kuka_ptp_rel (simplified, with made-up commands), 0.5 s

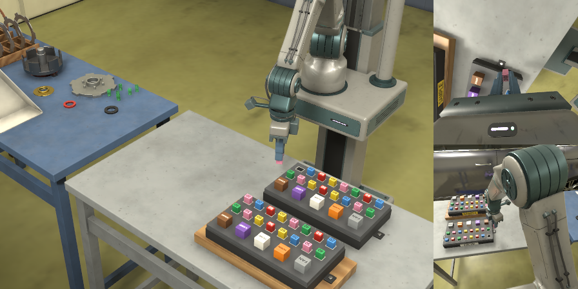R joints -23 28 -9 111 7 42 75, 512 132 96, 0 1 -100, -91 -42 0, 12. Torso joints 429. Camera 1736 888 1107, -65 -51 -57, -62 78 0

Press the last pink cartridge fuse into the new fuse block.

PTP_REL {A1 -10.06, A2 -0.59, A3 -4.66, A4 4.17, A5 3.66, A6 -2.66, A7 26.26}
GRIP(0.3)
